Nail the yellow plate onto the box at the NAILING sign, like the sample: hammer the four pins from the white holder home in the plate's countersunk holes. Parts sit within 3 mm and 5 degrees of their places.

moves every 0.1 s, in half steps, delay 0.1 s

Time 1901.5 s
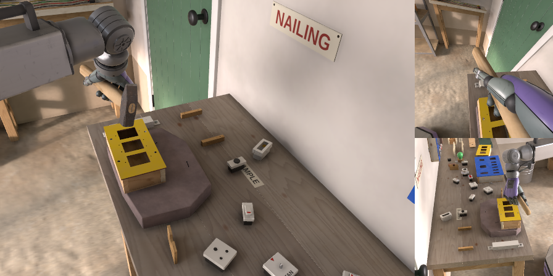C538 R441611412462589474515534593000t575588582i522539576m505532574r489533571l474532561e441558380

R538492518478530512500
R539494516478528512500
R541496515477528513500
R542498513478528515500
R540500512478528515500
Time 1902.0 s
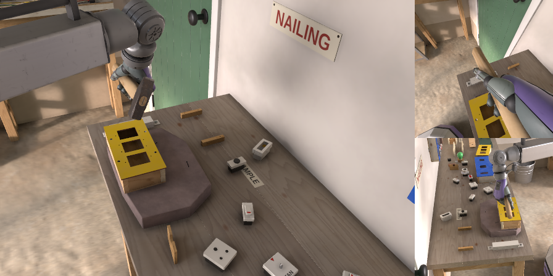C538 R450609417444578471531552579000t575588582i522539576m505532574r489533571l474532561e454558389

R540500512480528513500
R540500512478528512500
R542500513478528512500
R540500512477528513500
R536498511480526513500
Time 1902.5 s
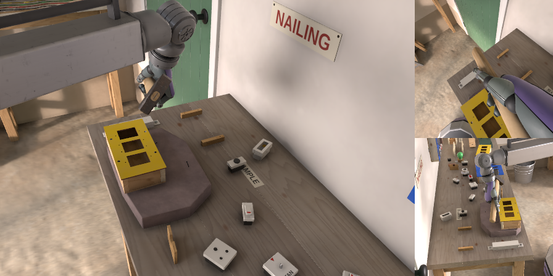C538 R460610421428564474540569559000t575587582i522539576m505532574r489533571l474532561e468560397

R528498509485522509500
R517498504489514505500
hold
hold
R499496497
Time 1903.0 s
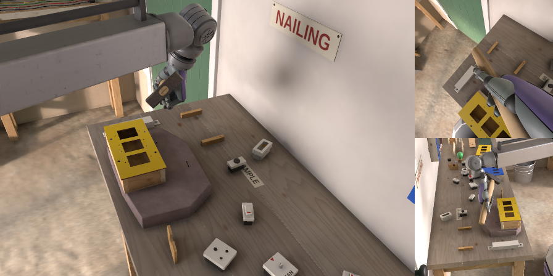C538 R465610423419555479542579545000t575587582i522539576m505532574r489533571l474532561e477561400

hold
R501496498498500499500
hold
Ri499498498m500501507r500501506l503497500
Rm501503510r500503509l503498501
Rm501504510r500503509l503499502
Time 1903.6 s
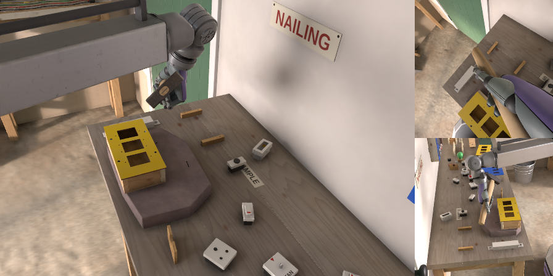C538 R466610423419555479542579545000t575587582i522539576m505532575r489534572l474531561e477561400

Rm501505510r500504509l503500503
Rt489507500m500502506l503499502
Ri500499495m499500504r500501505l503499502
Rm499498503r500499503l503499501
Rm500499503r500499503l503499501
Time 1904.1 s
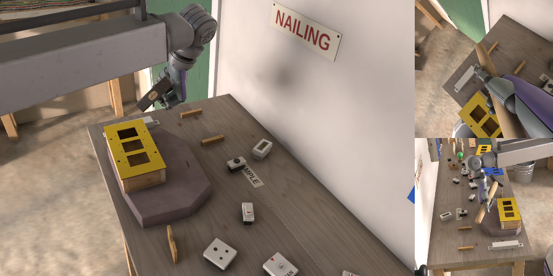C538 R466610423419555479542579545000t574589580i522539579m506537589r489538585l478530566e477561400

hold
hold
hold
hold
R498494496
hold
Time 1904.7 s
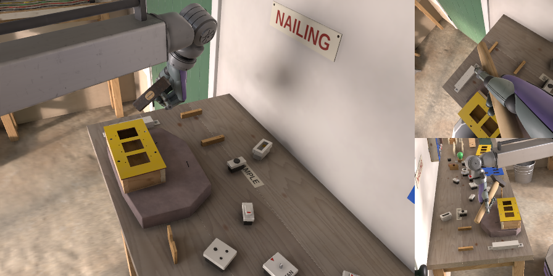C538 R466610423419555479542579545000t573590581i522539579m506536592r489537588l480529568e477561400

hold
hold
Ri500498495m500497502r502495499l500500504
Rl499501506
Rm500498502r501495499l499503507
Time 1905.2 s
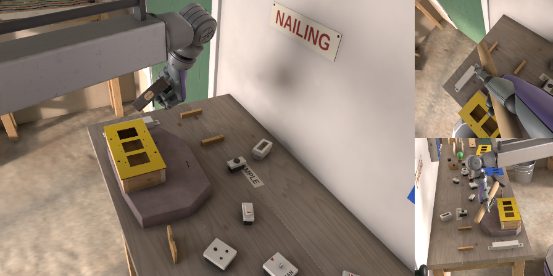C538 R465610423419555479542579545000t573590581i522539580m506534593r490535587l480530569e477561400

Rm500500504r500498502l498504508
Rm500501504l499503507
Rm500501504r500500503l499501504
Rm500501504r500500504l501497500
hold
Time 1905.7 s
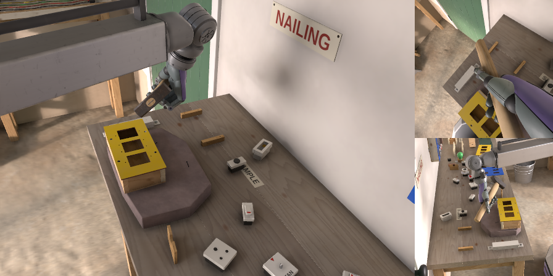C538 R465610423419555479542579545000t574589581i522540580m506534598r491532590l478533579e477561400

hold
Rm500501503r500501504l498504506
Rr500501504l497505507
Rr500501504l497505507
Rr500501504l498503505
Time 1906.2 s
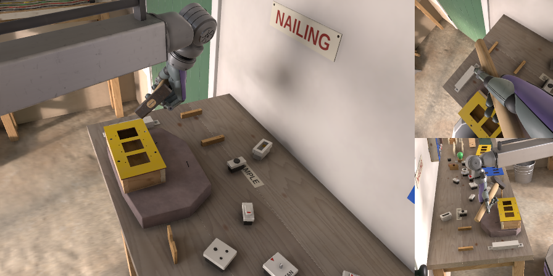C538 R465610423419555479542579545000t574589581i522540580m506535603r491532596l477535584e477561400

Rr500501504l499501503
Rr500502504
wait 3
Rt509492498r500501502l501496499
Rt503496496
Rt503497495l501496499
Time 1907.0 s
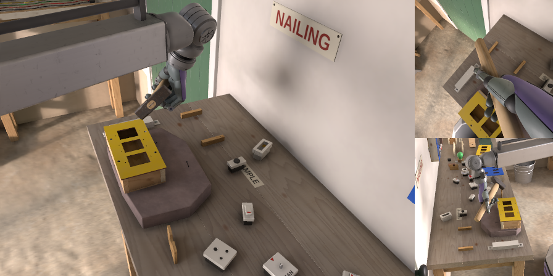C538 R465610423419555479542579545000t575587581i522540580m506535603r491535601l476536588e477561400

Rt502496494l501496499
Rt503495494l501496499
Rt503494495l501496499
hold
Rt518481498l501497500
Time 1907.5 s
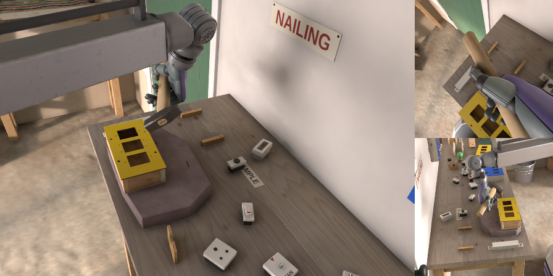C538 R465610423419555479542579545000t582578574i522538577m506535603r491536603l475535592e477561400

Rl502496499
hold
Rl502496499
Rt502498500l502498500
Rl500500501
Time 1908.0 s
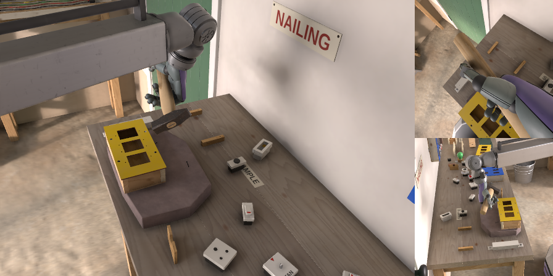C538 R465610423419555479542579545000t599559572i522537576m506535603r491536603l476533594e477561400

Rt499502501l499502500
Rl498504501
Rl498504501
Rl499502500
Rt499503499l500497497
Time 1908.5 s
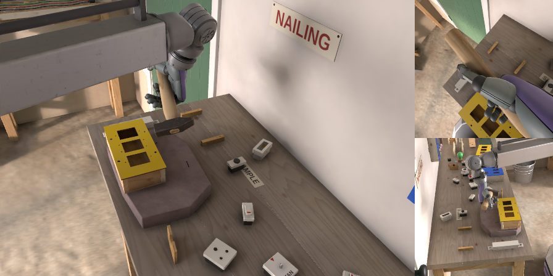C538 R465610423419555479542579545000t601556574i522538575m506535603r491536603l474540598e477561400

Rl501492494
hold
hold
Rt482525505i500500503m499502478r498513492l496513501
Rt464539506r498509487l495525498
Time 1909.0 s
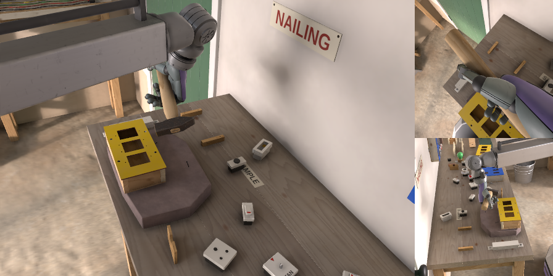C538 R465610423419555479542579545000t601556574i522537575m506535603r491536603l475536594e477561400

Rr499505487
Rm500501494r500494486
Ri500501501m500501501r500500499l500498499
Ri499500500m500501500r500500499l500498499
Rm500500499r500499498l500497499
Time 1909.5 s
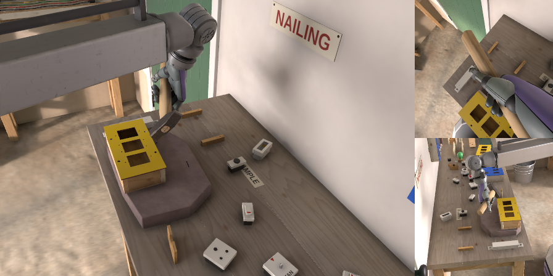C538 R465610423419555479542579545000t581581583i522540581m505537584r489543590l470560593e477561400

Ri500500498m500500498r500499498l500497498
Ri500499497m500499497r500498497l500497498
Rr500498497l500497498
Ri500499496m500498495l500497498
hold
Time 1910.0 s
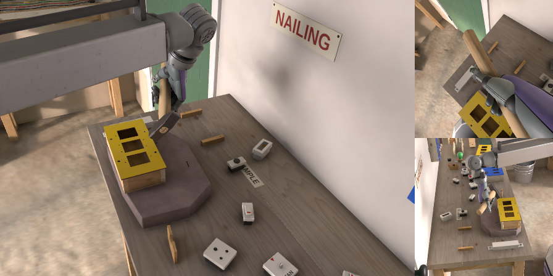C538 R465610423419555479542579545000t581582583i522542581m505538585r489544592l470555591e477561400

Ri500499496r500498497
Ri500499496m500499495r500498497
hold
Ri500499496r500498497
hold
Rr500498497
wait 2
R511490495504502498500l501498499
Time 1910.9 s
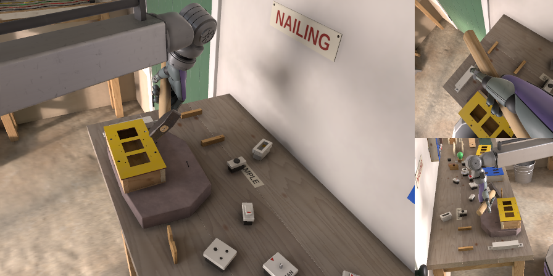C538 R465610423419555479542579545000t580582583i522542579m505537583r489543591l470554590e477561400

R524484492511506495500
R544476488520510492500
R555472486527514489500m500499495r500498497
R561468483532514488500i500499496
R565466481532516488500l500498499
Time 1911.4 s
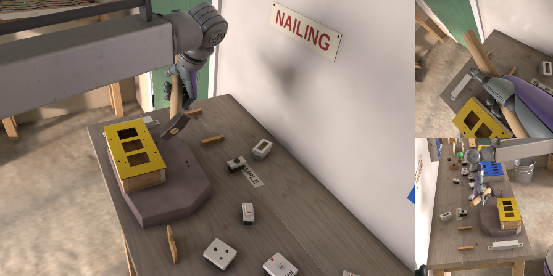C538 R474606422421561494549569553000t580582583i522542579m505537583r489542590l471553590e481559392

R565466481532516488500r500498497
R564468482532516488500m500499495
R564468482532516488500
R565468481534516489500r500498497
R563470481534516489500m500499495l500498499
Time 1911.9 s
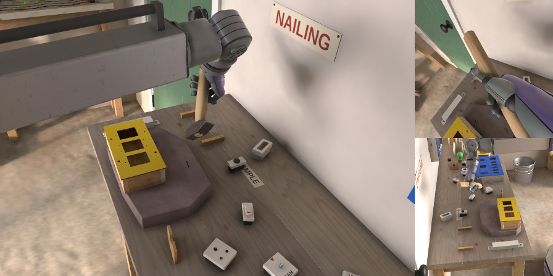C538 R491599419428566523563546563000t580582583i522542579m505537583r489542590l471552589e489556375

R561472483532516488500
R563472481532516488500r500498496
R561474480532516488500m500499495
R558478478532516488500
R557482475532516488500
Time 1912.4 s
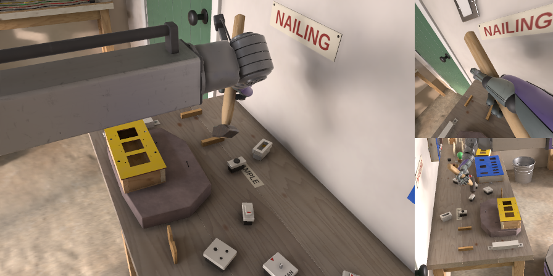C538 R507593416439561551574521564000t579583583i522542579m505536582r489541589l471551589e495559360

R556488472531514489500m500499495l501498499
R556494470533516490500
R554496469534516489500r500498496
R552498465532516488500m500499495l500498499
R551502466532516488500
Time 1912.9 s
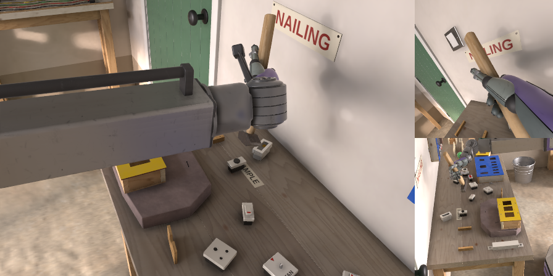C538 R522591410453548574583496556000t579583583i522542578m505535582r489540588l472550589e500568348

R552504465532516488500
R551504466534516489500m500499495r500498496l500498499
R549504465531514489500
R539502473527512492500
R529500481519508493500m500499495r500498496l500498499
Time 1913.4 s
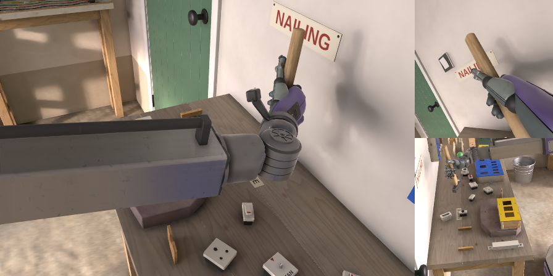C538 R535592403467529590587474541000t578583584i522542578m505535581r489539587l471548588e505583338

R515498488509506497500
Rl501499499
Ri500499496m500499495r500498496l501499499
hold
Rl500498499
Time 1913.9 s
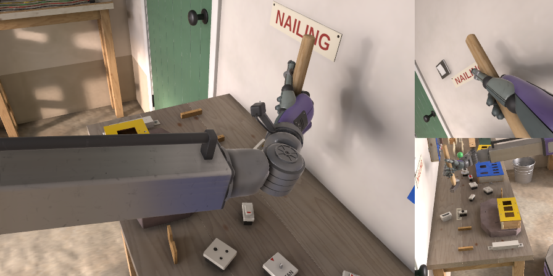C538 R538592401470523593588469536000t577584584i522541578m505534580r489537586l472546587e506588336

R498496499500500500500m500499495
Rr500498496l500499499
R498504499l500499498
R498520499m500499495e502522501
R498538499l500499498e502540501
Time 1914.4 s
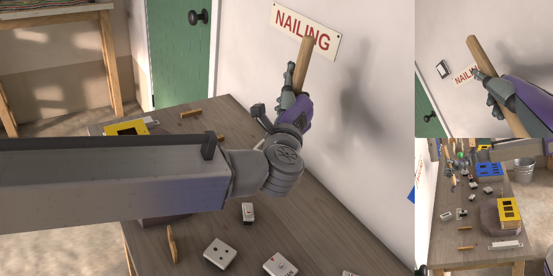C538 R538593401470523593588469536000t577584584i522541578m505533579r489536585l472545585e506589336

R499550497m500499495e503554499
R499548497r500498496l500499498e503552499
R499546497e503550499
R498546499m500499494l500499498e502548501
R498544499e502546501
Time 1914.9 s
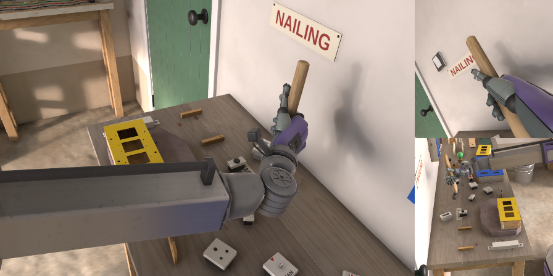C538 R539606401470523593588469536000t577584584i522541578m505532578r489535584l472544584e506601336

R497542498r500499496l500499498e500546500
R498532496e501536498
R499516497r500499496
Rl500499498
hold
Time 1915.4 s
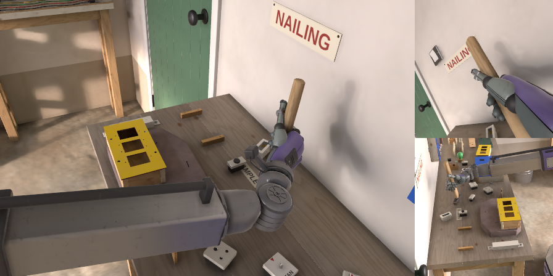C538 R539614401470522593588469536000t577584585i522541578m505532578r489535583l472544583e506611336

hold
hold
Rr500499496
hold
hold
Ri500499496m500500494
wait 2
R498500499501502498500
R500502500506504494500r500499496
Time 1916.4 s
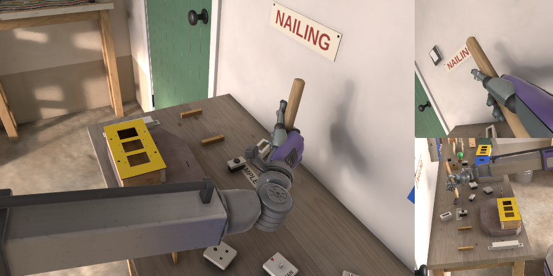C538 R538614401470523593588469536000t577584585i522541577m505531577r489534583l472544582e506611336

R502506501513508492500
R502508504518510488500l500499498
R501510503517510489500
R502508501513508492500r500499496
Rm500500495
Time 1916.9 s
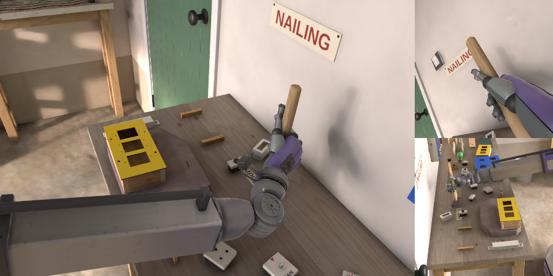C538 R539616402477514596588460526000t577584585i522541577m505531577r489534582l472543581e504618338

hold
R498496499500500500500r500499496
hold
hold
hold
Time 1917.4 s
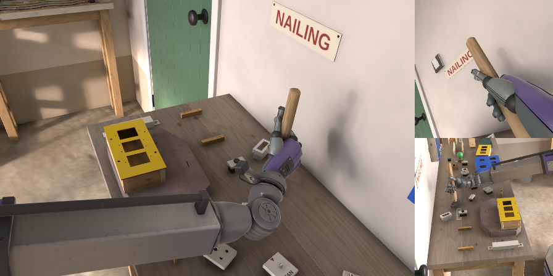C538 R540617402479511597588458523000t577584585i522541577m505531577r489534582l472543581e504621339

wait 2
R497500498
R497504498
R498506499
R499504497
R499504497r500499496
R498504499
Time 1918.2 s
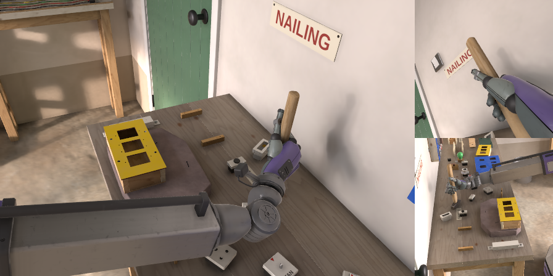C538 R540619402479511597588458523000t577584585i522541577m505531577r489534582l472543581e504622339

R498506499
R498496499l500499498
hold
hold
Rm500500495
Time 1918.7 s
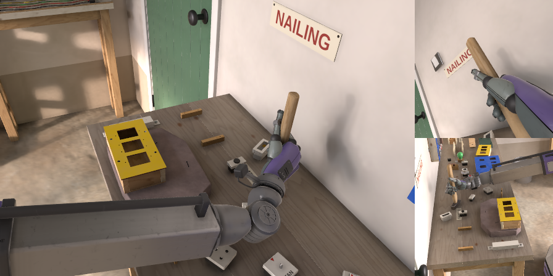C538 R540619402479511597588458523000t576584585i522541577m505531577r489533582l472543580e504623339

Rr500499496
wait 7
Rt505487506i500498503m500502508r500504508l500502504
Rt510481506i501497502m501504510r500506509l500506506
Rt514475505i500504508m500504510r499506509l500506506
Rt513477502i500505508m500505510r499507508l500507505
Ri500505508m499506509r500507508l500507505
R498500499t512475497i499506508m500507509r501508508l500508504
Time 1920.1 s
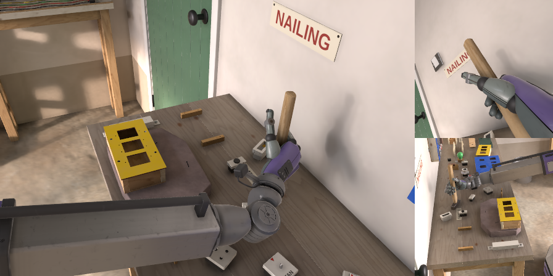C538 R540619402480511597588458523000t589560591i522542584m505535588r488540592l472549587e504622339

Rt512475495i499506507m500507509r501508507l500508504
R498498499502500501500t511476494i499507507m500508509r500509507l500507503
Rt507479494i500505506m500508508r500510506l500502503
Rt505481493m500509508r499510506
Rt504481493i500501503m500510507r500510505l499499502
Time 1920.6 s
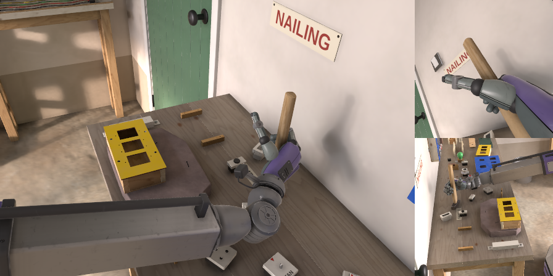C538 R540619402479511597588458523006t604527585i521551596m505546603r489553604l472560593e504623339

Rt503480492i500501503m500510507r499511505l499500502
Ri500500503m499511506r500511504
Rt501491496i500501503m499511506r500510503l500501502
Rt500496498i500501503m500511505r500508503l500502502
R497498501i500502503m500512504r500506502l500502502
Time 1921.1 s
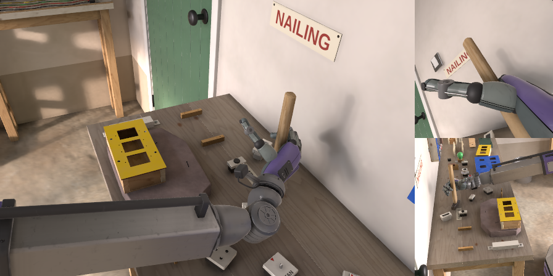C538 R540619402479511597588458523040t609503576i521553601m504562613r489570611l471560596e504623339

Ri500502503m500512504r500504502l500503502
Rt499500500i500502503m500513503r500504502l500503502
Rt499499501i500502503m500513502
Rt498499502i499502503m500512502r500503502l500503502
Rt498498504i499502503m500509501r500503502
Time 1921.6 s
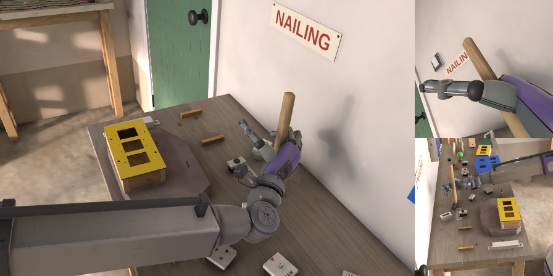C538 R539619402479511597588458523053t608501575i521556605m505581619r489577614l471564599e504623339

Ri500495501m500504502r499502502l498495501
Rt498498503m500505501r500504502l499496501
Rt498498502i500499502m500504501r500504501l500504501
Rt498498502i500508504m500505501r500505501l501508502
Rt498499503i500509505m500504501r500505501
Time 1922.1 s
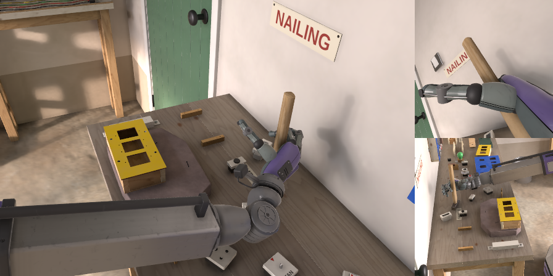C538 R539619402479511597588458523059t605498580i521553608m504592621r488582617l470563601e504623339

Rt495500505i500507504m500504501l499504501
Rt493499508i500504503m500504501r500504501l498503501
Rt494499506i500504503r500504501l498503501
Ri500504502r500504501l498502501
Ri500504502r500504501l498502501
